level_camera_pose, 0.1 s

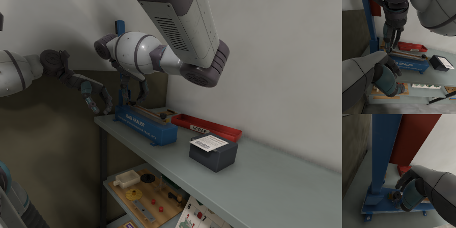R -158 210 886, 0 100 0, 94 0 34, 35, tips 21 30 153, 34 86 155, 9 86 155. L -256 228 737, 53 70 -47, -58 -11 -81, 30, tips 21 -33 153, 30 -83 155, 6 -83 155. Base. Camera 334, 3 29 96, 99 -10 0
R461552472500600500594500534035t500500500i500500500m500500500 L436557434553570453442489419030t500500500i500500500m500500500 B500500500

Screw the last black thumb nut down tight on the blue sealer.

R462547470500600500593500537035t500499500i500501500m501501500 L436557434553570453442489419031
